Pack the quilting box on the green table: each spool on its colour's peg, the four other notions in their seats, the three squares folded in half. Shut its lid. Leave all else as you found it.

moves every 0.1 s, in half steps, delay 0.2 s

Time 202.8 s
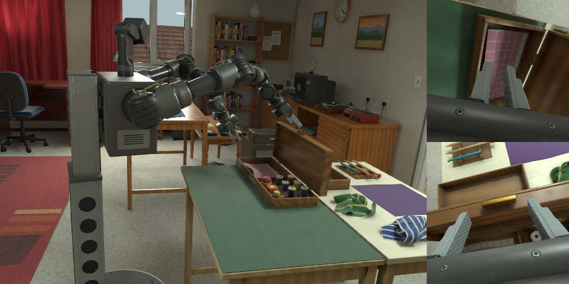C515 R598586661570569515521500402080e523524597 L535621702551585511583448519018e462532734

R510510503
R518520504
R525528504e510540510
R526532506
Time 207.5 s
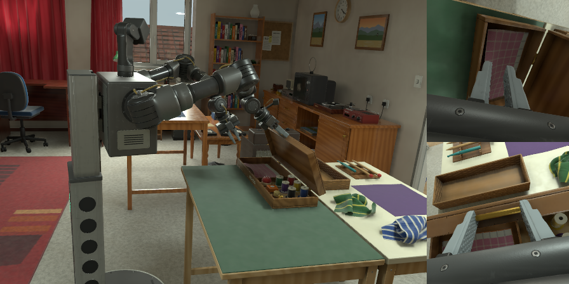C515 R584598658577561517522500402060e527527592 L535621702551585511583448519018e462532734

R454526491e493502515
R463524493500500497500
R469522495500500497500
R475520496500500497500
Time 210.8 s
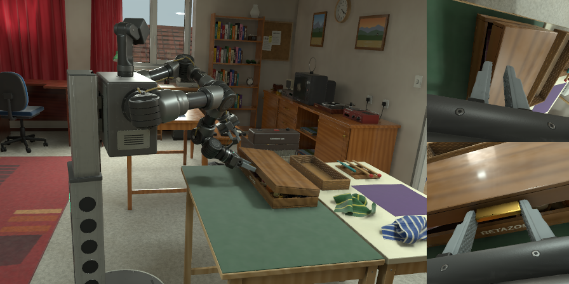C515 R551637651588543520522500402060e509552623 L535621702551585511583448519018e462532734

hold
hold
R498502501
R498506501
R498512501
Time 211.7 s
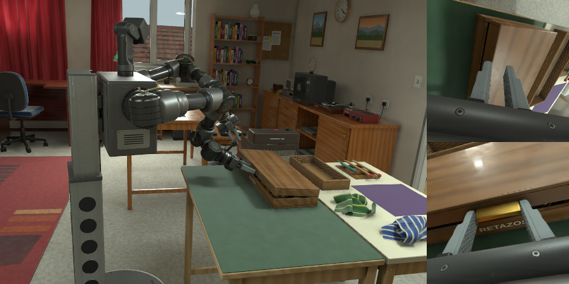C515 R550639651588542520522500402060e509555624 L535621702551585511583448519018e462532734

R498510501
R498510501
R498508501
R498508501
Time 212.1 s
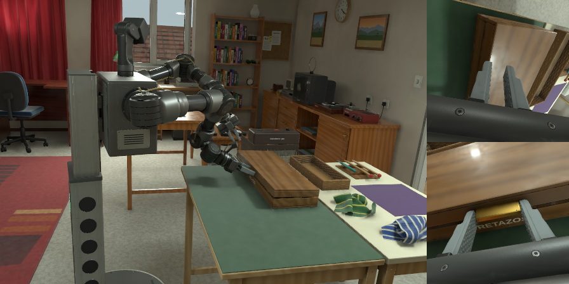C515 R550641651588543520522500402060e508557624 L535621702551585511583448519018e462532734

hold
R500506500
R500506500
R500506500
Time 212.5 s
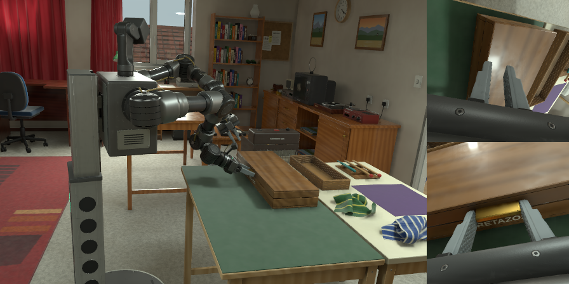C515 R550643651588542520522500402060e508558624 L535621702551585511583448519018e462532734

R501506502
R498508501
R500500500
hold
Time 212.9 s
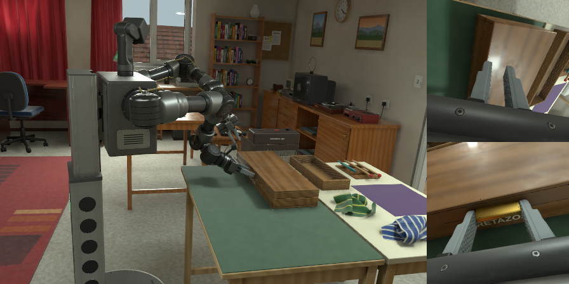C515 R550643651589542520522500402060e508559624 L535621702551585511583448519018e462532734

hold
hold
hold
hold
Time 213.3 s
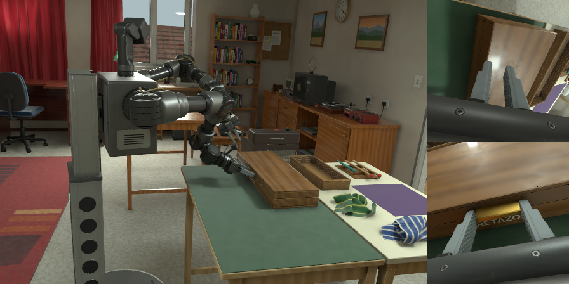C515 R550643651588543520522500402060e508559624 L535621702551585511583448519018e462532734

R501500502500500500520
hold
hold
hold
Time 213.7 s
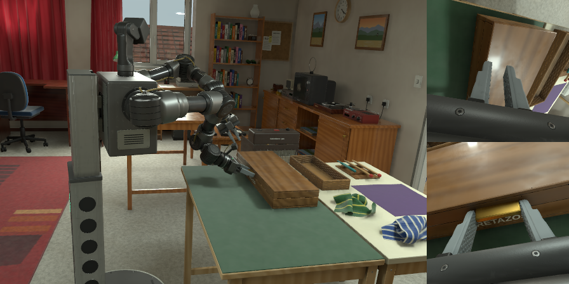C515 R550643651588543520522500402066e508559624 L535621702551585511583448519018e462532734

R497498500
R489494498500500503500 L496496501
R479488495498500507500e496476505 L490492500500500500510
R470478490498500511500e494456505 L484488502
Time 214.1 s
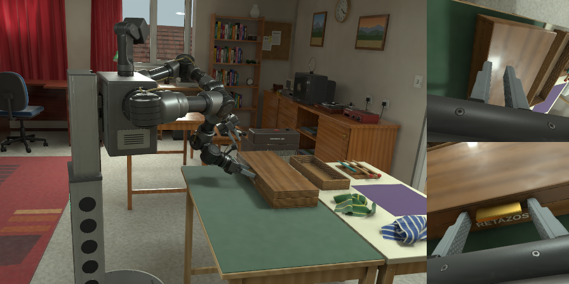C515 R550643651588543520522500402080e508559624 L535621702551585511583448519018e462532734

R464470484498500514507e496442501 L480486503500500500529
R460460472496500515500 L475482506
R463454463496500518514 L474478504500500500534
R467452455494500519500 L471480504
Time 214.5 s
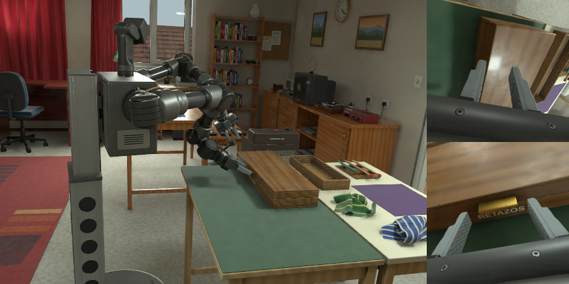C515 R544639649585549519522500402081e507552625 L532619703551585511583448519040e461531735

R472450451495500521508e519418461 L471480504500500500527
R472450448495500521500e505406466 L471480504
R475452449497500520506e503406463 L471480504500500500525
R475452449496502518500e510416453 L471480504
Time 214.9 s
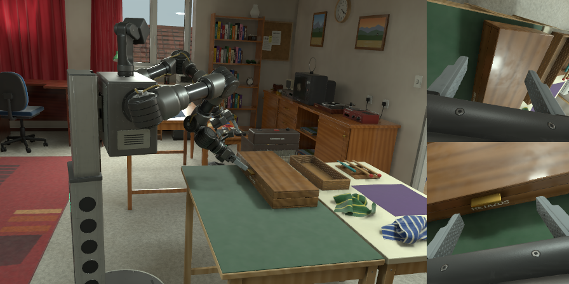C515 R537629639577561518522500403102e510533618 L526614704551585511583448519087e456527738

R477456452496502518500e518432443 L474482504500500500509
R481464460496500515500e518446447 L478484504
R485470469497500512500e514454455 L484486502
R487480479497500510500e509468469 L488490501
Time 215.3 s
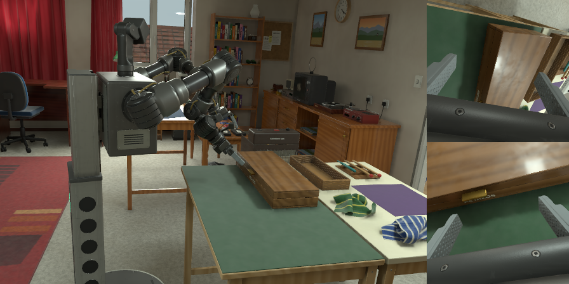C515 R533621631571569516522500402108e512522611 L521611704551585511583447519110e453524740

R491486487 L492496503
R495494494500500503500
L498500501
hold
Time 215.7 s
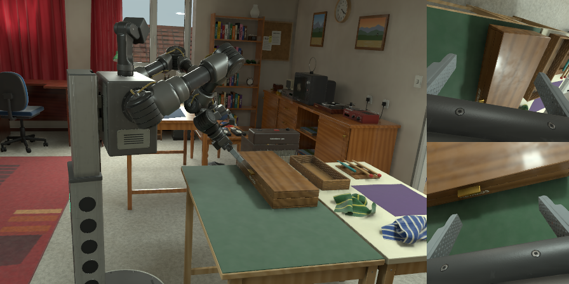C515 R531617627567573515522500402108e513515605 L519609705551585511583447519110e451523741

hold
hold
hold
hold
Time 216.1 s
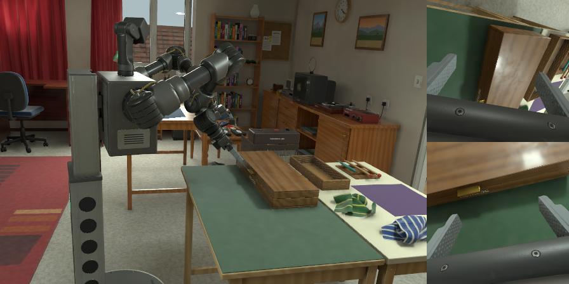C515 R531617627566573515522500402108e514515604 L519609705551585511583447519110e450522741

hold
hold
hold
hold
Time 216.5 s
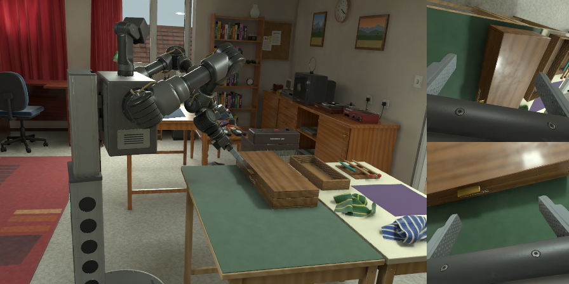C515 R531617627566573515522500402108e514515604 L519609705551585511583447519110e450522741

hold
hold
hold
hold
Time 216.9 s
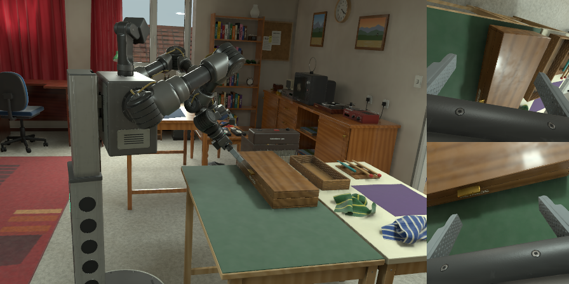C515 R531617627566573515522500402108e514515604 L519609705551585511583447519110e450522741

done
